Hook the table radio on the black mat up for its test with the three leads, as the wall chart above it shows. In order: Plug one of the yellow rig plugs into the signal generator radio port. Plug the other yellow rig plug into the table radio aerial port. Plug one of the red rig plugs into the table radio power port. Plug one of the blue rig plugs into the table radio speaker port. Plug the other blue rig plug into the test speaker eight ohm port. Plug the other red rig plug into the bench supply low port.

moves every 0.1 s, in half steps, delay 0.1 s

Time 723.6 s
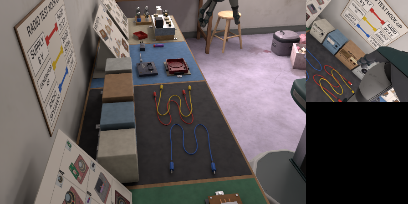C534 R556567466500600500401500490096t515488623i521606624m504606625e670535481

hold
B505500503
B518500509
B534501517
B547501523
B553501526
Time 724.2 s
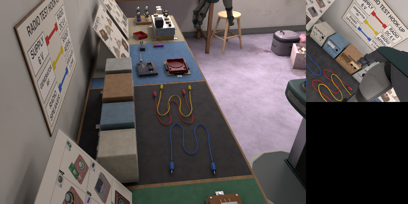C534 R547567460500600500401500486096t515488623i521606624m504606625e663535480

B551501525
B543501522
B528500514
hold
hold
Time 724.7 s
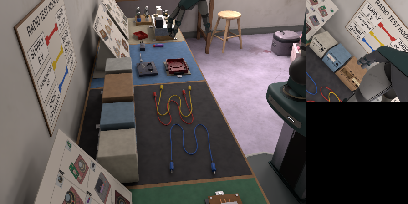C534 R528567447500600500402500479096t515488623i521606624m504606625e641535474

hold
hold
hold
hold
hold
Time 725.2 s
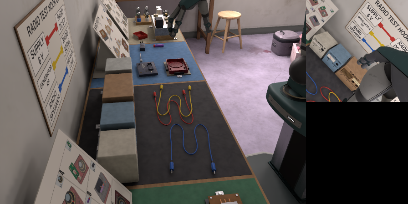C534 R528567447500600500402500479096t515488623i521606624m504606625e640535474

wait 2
Ri499500500m500490500
Ri497500500m500466493
Ri495500500m501445471
Ri495500500m502450457
Rm502472461
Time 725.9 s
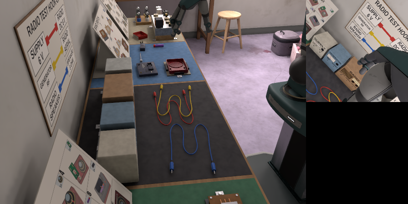C534 R528567447500600500402500479080t515488623i517605624m504561609e640535474

Rm501491478
hold
Rm500499494
hold
hold
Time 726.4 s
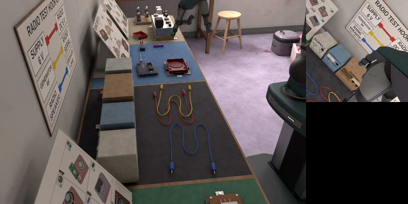C534 R528567447500600500402500479072t515488623i515605624m506544576e640535474

hold
R497518516502498512500t500505502i500490502
R492540537506496523500t500512501i500483498
R487566560509498531500t500512501i500484497
R482586576514500533500t500512500i500487489
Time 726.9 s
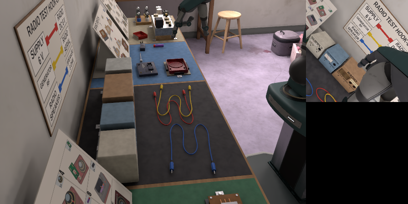C534 R527571450492600502403493478063t515491624i515596625m506543574e645535475

R477600586517502530500i501488484
R476604591519502525500t500503498i501489487
R473606592520504521500t500505494i501490493
R473606594520504516500t501511486i501491499
R473606594521506512500t500511484i500495500
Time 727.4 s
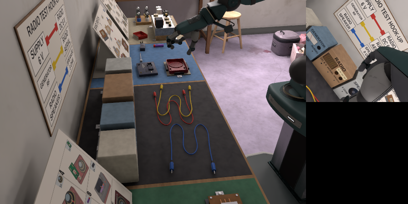C534 R521595471469594516407473476039t516505623i516575608m506543574e650535475

R471608595522506507500t500510487i500495500
R471608593522504503500t500508494i500497500
R471608593523504498500t501508498
R471608593521504493500t500503499i500497499
R470606591519502489500t501508497i502491496m500500498
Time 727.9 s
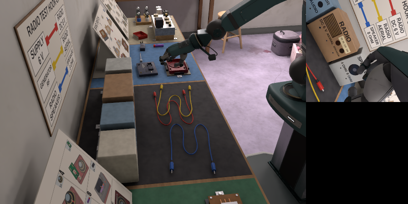C534 R513622494465587534407473474019t516521607i517567608m506543574e632537477

R472602584517500483500t501503500i500499500m500501500
R476594572515498482500t501503500i500502501m500500501
R483574555511498483500t500502500i500500501m500500501
R489554536508498487500t500501500i499502500
R496528518504498492500
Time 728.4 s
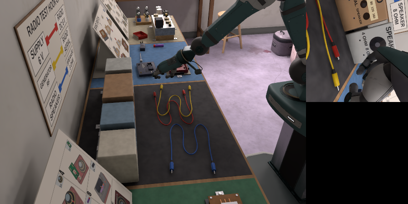C534 R507648514477586546405490471011t517527606i518564607m506543574e608545486

hold
R501500502i500501500
hold
R499504498
R497520486499498498500
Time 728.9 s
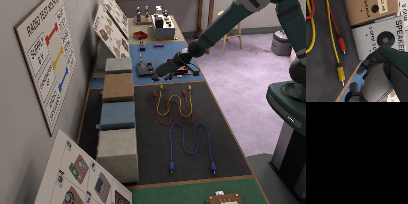C534 R507650516479586547405493471012t517528606i517566607m506543574e607546486

R496538476499496498500
R497544480500496500500
R500542489
R501526496
hold
